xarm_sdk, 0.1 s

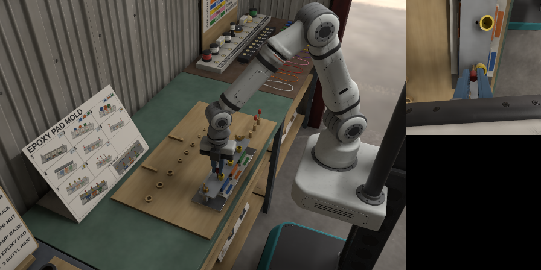R 414 274 111, -1 0 -100, -99 -12 1, 12. Base. Camera 96 1123 986, 31 -71 -63, -92 -40 0
arm.set_servo_cartesian([414.1, 274.4, 111.2, 179.4, 0.1, -83.4])
arm.set_gripper_position(92)
base.move(0.0, 0.0, 0.0)

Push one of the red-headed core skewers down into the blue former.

arm.set_servo_cartesian([414.3, 274.2, 110.9, 179.5, 0.0, -83.4])
arm.set_gripper_position(207)
base.move(0.1, 0.0, 0.0)
